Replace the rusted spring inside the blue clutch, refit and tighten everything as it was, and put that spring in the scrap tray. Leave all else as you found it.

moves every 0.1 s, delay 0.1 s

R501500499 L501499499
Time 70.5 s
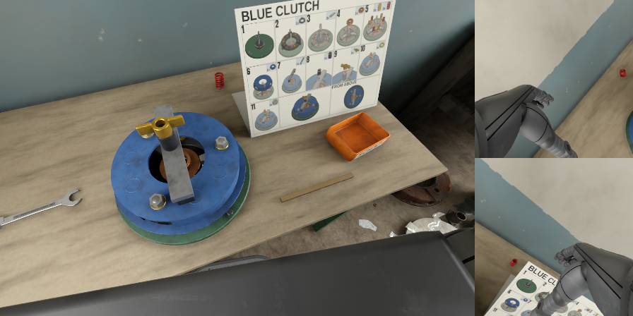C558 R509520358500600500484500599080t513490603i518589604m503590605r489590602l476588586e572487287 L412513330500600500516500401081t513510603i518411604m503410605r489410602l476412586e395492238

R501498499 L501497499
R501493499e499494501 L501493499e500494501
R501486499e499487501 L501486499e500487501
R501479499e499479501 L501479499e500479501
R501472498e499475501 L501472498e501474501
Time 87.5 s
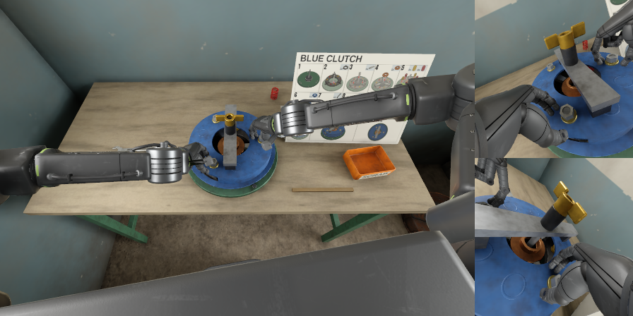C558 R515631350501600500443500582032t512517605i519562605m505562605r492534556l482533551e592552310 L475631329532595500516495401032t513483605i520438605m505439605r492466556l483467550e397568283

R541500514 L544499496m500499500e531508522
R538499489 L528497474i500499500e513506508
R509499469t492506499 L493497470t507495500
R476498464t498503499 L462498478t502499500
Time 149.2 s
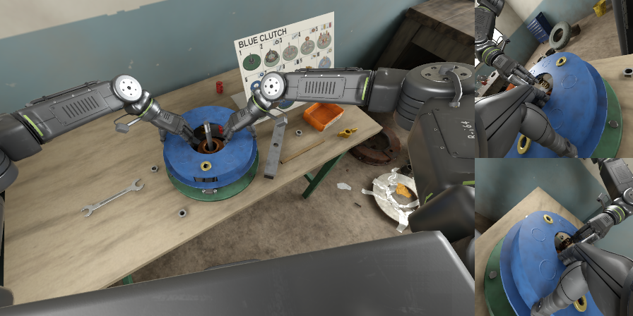C559 R501623346501600499402501478068t514496604i516585605m503567606r489572602l477576591e583555313 L453624343499600500401499512066t515504605i515418605m503433605r490428603l478425591e397561284

R501420497t497536499i502486503l498494502 L501418498e495467501
R500423497 L501422497e497468501
R500443497 L501442497e500478502
Le501489501
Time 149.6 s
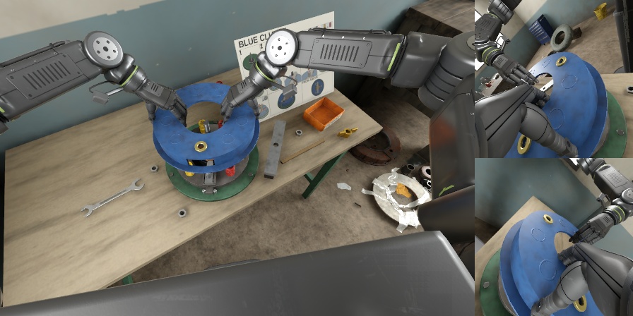C559 R501599346501600500402501478069t514495604i516586605m503567606r489572602l477576591e585543312 L453599343498600500401498512066t515505605i515419605m503433605r490428603l478425591e395550283

Rt496536499i503484503r501500500 L500484498
hold
R501494498
Ri503486503r500498500
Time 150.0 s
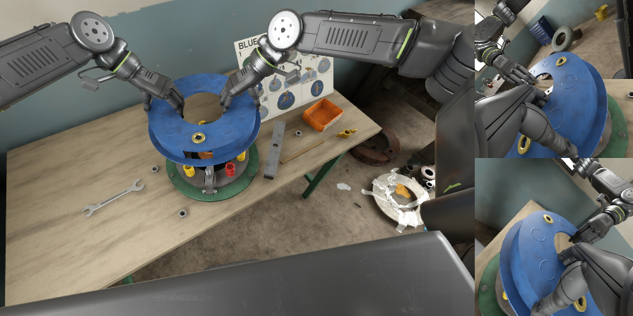C559 R501597346501600499402501478068t514495604i517584606m503567606r490572602l477576591e585543312 L453597343499600500401499512066t515505605i515419605m504433605r490428603l478425591e395551283

B502501503
L501492496 B509504513
Rt495536499r500499500 B519508527
B529513541
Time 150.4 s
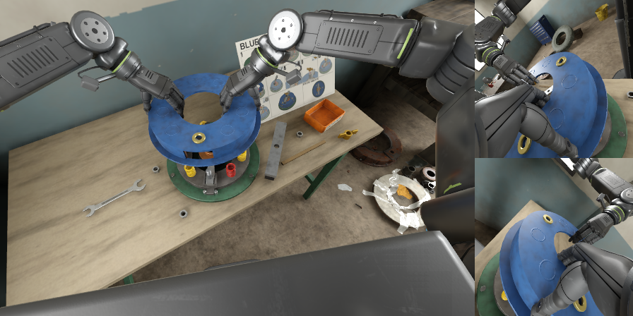C558 R501596347500600500402500479069t514495604i517586605m503567606r490572602l477576591e581543316 L452596344498600500401498512066t515504605i515419605m504433605r490428603l478425591e392551285

B537517552
B543521561
B547523568
B548524570
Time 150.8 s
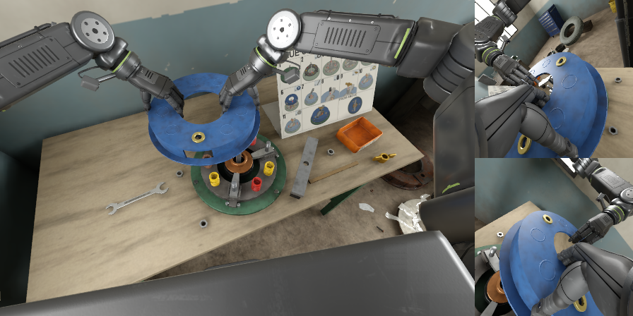C559 R501597346500600499402500479069t513495604i517586605m503567606r490572602l478576591e580543317 L452597344498600499401498512066t516504605i515419605m504433605r490428603l478425591e391551282

B548523570
B545522566
B540519559
B534516548
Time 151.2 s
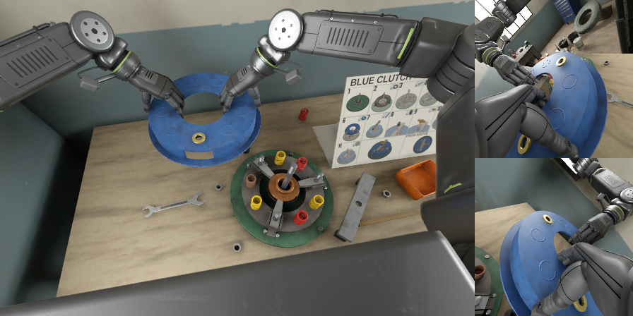C559 R501596346501600499402500479069t513495604i517586605m503567606r490572602l478576591e583543315 L453597343499600500401499512066t516504605i515419605m504433605r490428603l478425591e392550282

B526512537
B516507523
B506503510
hold
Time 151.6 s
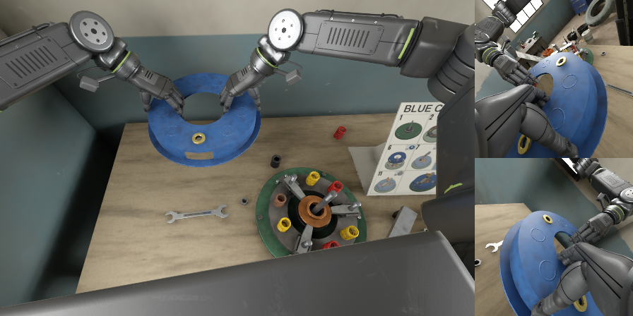C559 R502597345501600499402501479069t513495604i517586605m503567606r490572602l477576591e587542311 L453597342499600500401499512066t516505605i515419605m504433605r490428603l478425591e396550281

Ri503486503l497494502
hold
hold
L498495500500500498500
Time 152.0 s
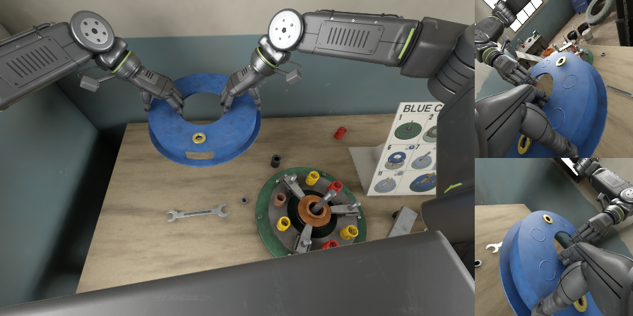C559 R501596346500600499402500479069t513495604i517586605m503567606r490572602l477576591e584543313 L453596344498600500401498512066t516504605i515419605m504433605r490428603l478425591e394551284

hold
hold
hold
hold
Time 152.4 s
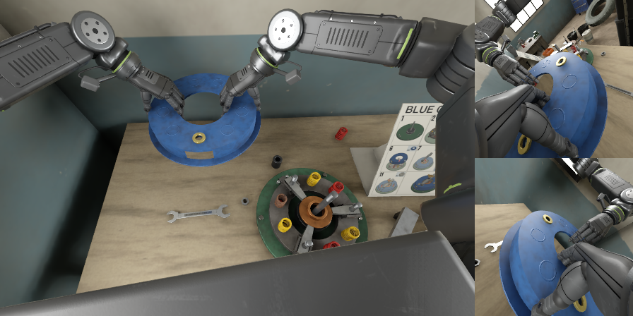C559 R501596346501600499402500479069t513495604i517586605m503567606r490572602l477576591e585543312 L453597343499600499401499512066t516505605i515419605m504433605r490428603l478425591e395551283

hold
Rt495535499i504486503m500490498r499500500
R500493497500500500500 L500492497500500500500
R502498497 L502498497
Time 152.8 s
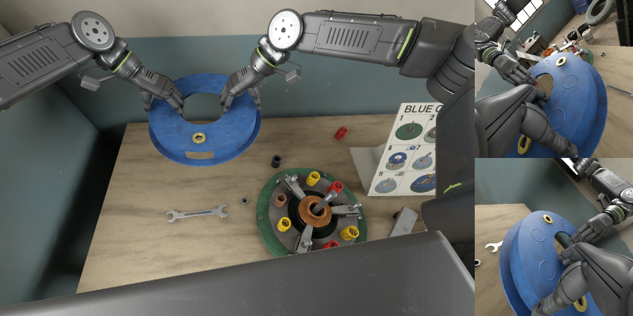C559 R501596346501600499402500479069t513495604i517586605m503567606r489572602l477576591e585543312 L453597343499600499401499512066t516504605i515419605m504433605r490428603l478425591e395551284

R505508499 L505506499501500500500
R508522501 L508520501
R511533504502499501500 L511531504
R512541505e497525502 L512540505
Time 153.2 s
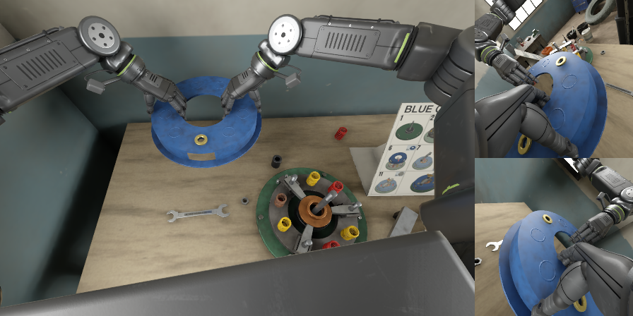C559 R503602347501600499402501479069t513494604i517586605m503567606r489572602l477576591e585547313 L454602345497600499401497511066t516504605i515419605m503433605r490428603l478425591e397554286

R512545505e497526501 L511543505502500499500e516526509
R509547502e494527501 L509545503e515525507
R506548500t502540499i500483503m500491497r501499500l500498501e492528501 L506545500e515525506
R503548497e489529501 L503546498e514526504
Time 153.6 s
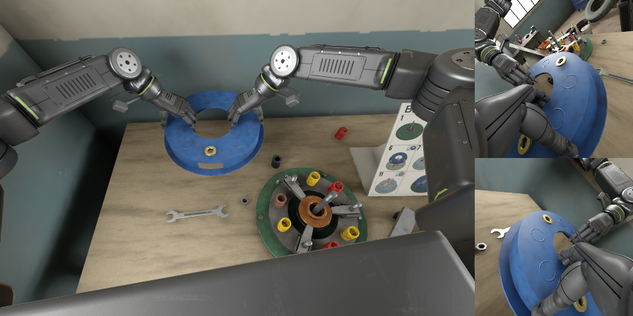C559 R506619349500600499402500479069t513494604i517586605m503567606r489572602l477576592e584556312 L458619347497600499401497511066t516504605i515419605m503433605r490428603l478425591e402563287

R502547497e487529501 L501545497e514526503
R501543497501500501500e486527501 L500541497e515525504
R500538497e486525501 L500537497e515523503
R500531496e488522501 L500530496e514520503
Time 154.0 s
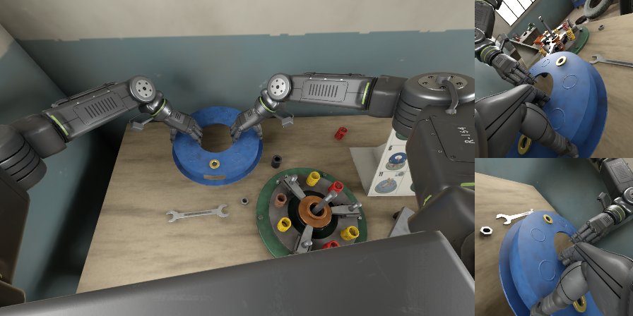C559 R507637350500600499402500479069t514495604i516586605m503567606r490572602l478576591e581565312 L458637347496600499401496511066t516504605i515419605m503432606r490428603l478425591e407571288

R500524496e488519500 L500523496e512517503
R501517496e491515501 L500515496e511513503
R500510497e492511501 L500509496e509509503
R500504497e493507500 L500503497e506506503
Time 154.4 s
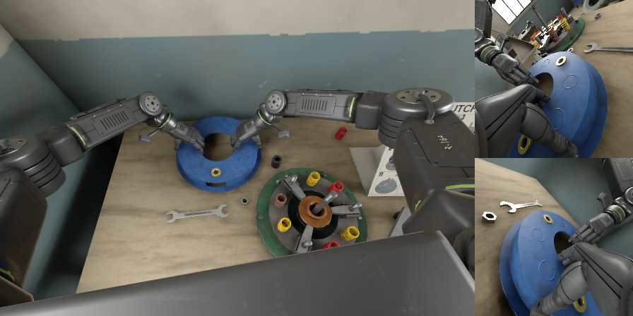C559 R507647349500600499402500479069t514495604i516586605m503567606r490572602l478576591e578571312 L458647347496600499401496512066t516504605i515419605m503432606r490428603l478425591e410576288

Re495504501 Le505503501
L500494497
hold
hold
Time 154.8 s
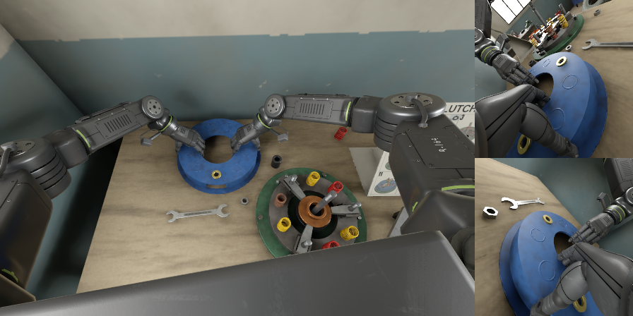C559 R506649350500600500402500479069t514494604i516586605m503567606r490572602l478576591e578572312 L458649347496600500401496511066t516504605i515419605m503433606r490428603l478425591e410576289

R500499498t500528501i500489502m500494498 L500500497t499476502i501512502m500506499r500503499l499502501
Rt500508502i500497501m500498500l500499500 L500499497t500493502i500503501m500502500r500501500l500501500
R501498498t500499500i500501500m500501500r500501500l500501500 L500498497t500501500i500500501m500499500r500499500l500499500
R501497498t500499500i500502499m500501500r500502500l500502499 L500497498i501500500m500499500r500498500l501500500
R501493498m500502499r500503500l499503499 L499494498t501499500i501500500m500498499r500498500l500498500
